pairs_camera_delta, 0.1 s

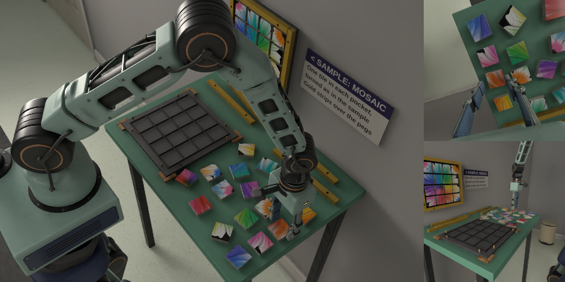R 180 207 1135, 0 65 76, -55 -63 55, 55. Base. Camera 1035, 0 -66 -75

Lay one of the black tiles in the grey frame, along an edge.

position x=-1 y=+0 z=+1 | base forward=+0 left=+0 turn_left=+0.0
